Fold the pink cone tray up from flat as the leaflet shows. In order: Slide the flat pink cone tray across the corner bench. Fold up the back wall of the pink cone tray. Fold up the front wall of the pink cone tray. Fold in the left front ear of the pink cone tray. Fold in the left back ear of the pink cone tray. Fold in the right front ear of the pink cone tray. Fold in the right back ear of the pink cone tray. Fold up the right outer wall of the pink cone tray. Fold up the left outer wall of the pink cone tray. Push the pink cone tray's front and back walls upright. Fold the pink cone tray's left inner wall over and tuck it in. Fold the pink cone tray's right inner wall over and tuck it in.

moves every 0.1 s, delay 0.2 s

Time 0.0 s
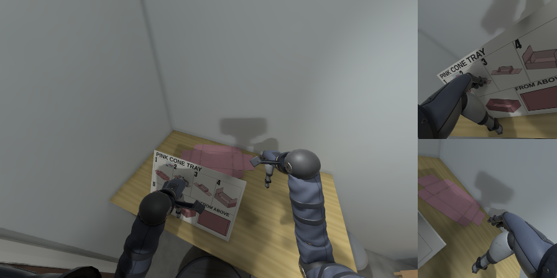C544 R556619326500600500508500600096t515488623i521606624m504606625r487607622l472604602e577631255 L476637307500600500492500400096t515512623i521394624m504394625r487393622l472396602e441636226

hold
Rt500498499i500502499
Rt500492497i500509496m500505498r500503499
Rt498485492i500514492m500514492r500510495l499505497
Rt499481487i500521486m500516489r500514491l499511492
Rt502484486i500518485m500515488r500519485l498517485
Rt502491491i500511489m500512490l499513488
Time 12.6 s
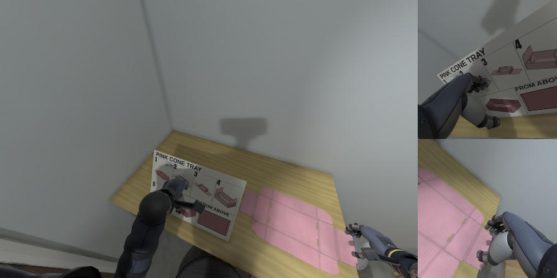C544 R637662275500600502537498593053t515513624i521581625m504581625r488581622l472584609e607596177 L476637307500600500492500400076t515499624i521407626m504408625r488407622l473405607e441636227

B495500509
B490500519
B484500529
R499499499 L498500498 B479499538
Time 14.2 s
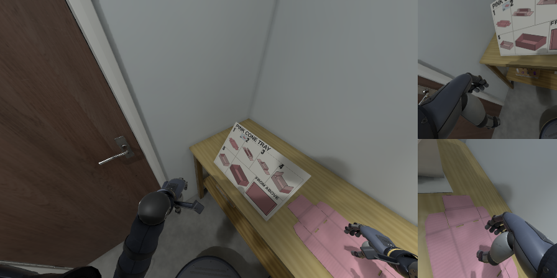C544 R637662276500600502537498593053t515513624i521581625m504581625r488581622l472584609e607597177 L475638307500600500492500400076t515499624i521407626m504407625r488407622l473405607e441636226

B464497564
B468498557
R501501500 L501500501 B472498549
L501500501 B476498542
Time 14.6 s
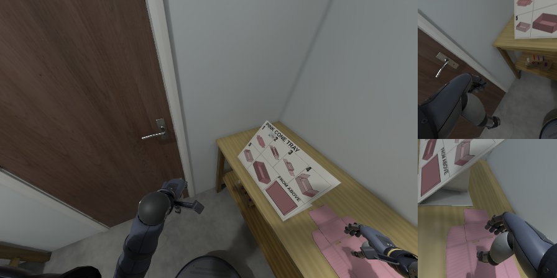C544 R637662276500600502537498593053t515513624i521581625m504581625r488581622l472584609e607597178 L475637307500600500492500400076t515499624i521407626m504407625r488407622l473405607e441636227

B481499534
R500500500 B486499524
L501500501 B492499515
R501500500 B496499506
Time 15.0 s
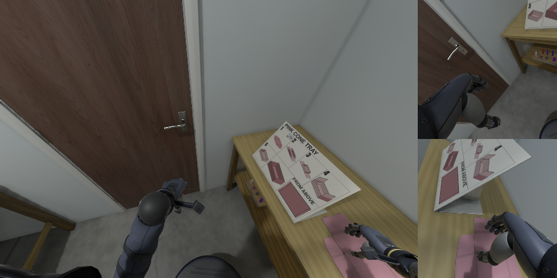C544 R637662276500600502537498593053t515513624i521581625m504581625r488581622l472584609e607597178 L475637307500600500492500400076t515499624i521407626m504407625r488407622l473405607e441636227

B494499495
B485499481
B475500465
R500499494 L501498495 B465501449
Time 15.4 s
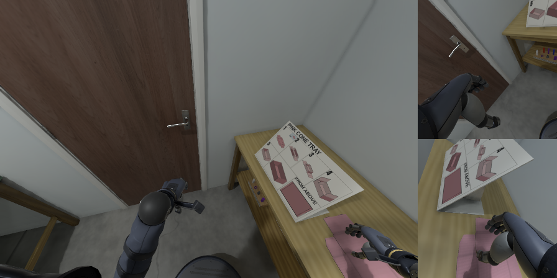C545 R637662274500600501537499593053t515513624i521581625m504581625r488581622l472584609e607596175 L476638306500600499492499400076t515499624i521407626m504407625r488407622l473405607e441636224

R500499494501501500500 B456502438
B450503430
R500499499 B447504425
L499500500 B445504423
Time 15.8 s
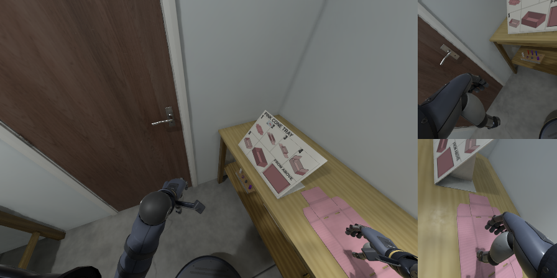C544 R637662275500600502538498593053t515513624i521581625m504581625r488581622l472584609e606596177 L476637307500600500492500400076t515499624i521407626m504407625r488407622l473405607e441636227

B446504425
B448504429
B453503437
B460503447
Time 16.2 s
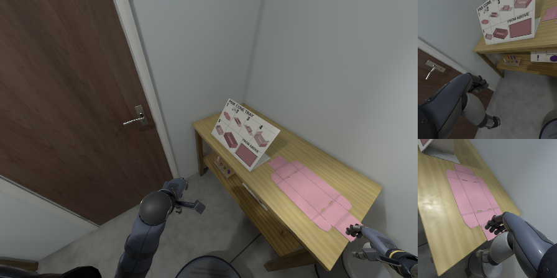C544 R637662275500600502538498592053t515512624i521581625m504581625r488581622l472584609e606596177 L476637307500600500492500400076t515499624i521407626m504407625r488407622l473405607e441636227

R498500502 B469502458
L498501503 B479502473
R499500504 B490501488
R499501505 B499501494
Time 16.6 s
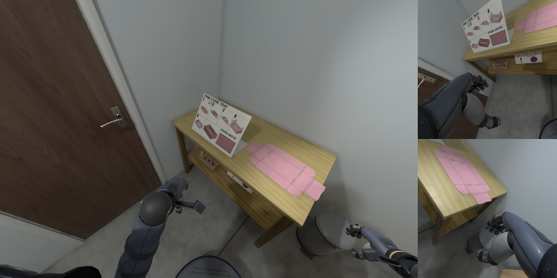C544 R637662275500600502538498592054t515512624i521581625m504581625r488581622l472584609e606597178 L476637307500600500492500400076t515499624i521407626m504407625r488407622l473405607e442637228

B505501489
R500500502 B510501476
R501500499 B515501462
B518500451
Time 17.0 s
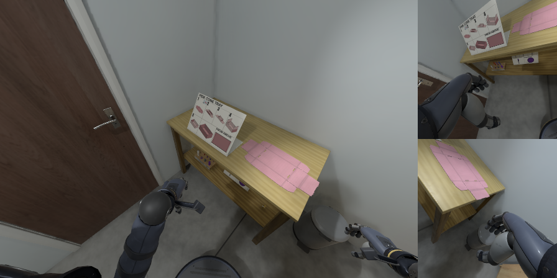C544 R637662275501600502538498593054t515512624i521581625m504581625r488581622l472584609e606597177 L476637307500600500492500400076t515499624i521407626m504407625r488407622l473405607e442636226

R501500500 B521500441
R501500500 B525500434
R500500500 L501500501 B527499427
B528499421
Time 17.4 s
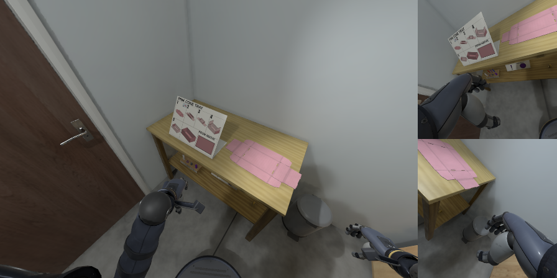C544 R637662275500600502538498592054t515512624i521581625m504581625r488581622l472584609e606597177 L476637307500600500492500400076t515499624i521407626m504407625r488407622l473405607e442636227

L501500500 B529499420
R501500499 B529498420
B528498420
B527498426
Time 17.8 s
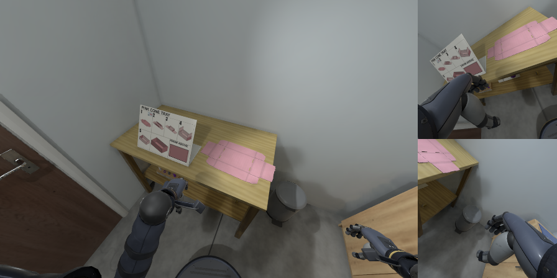C544 R637662275500600502538498593054t515512624i521581625m504581625r488581622l472584609e606596177 L476637307500600500492500400076t515499624i521407626m504407625r488407622l473405607e442636227

B525499433
B522499440
R499500500 B518499448
B514499459
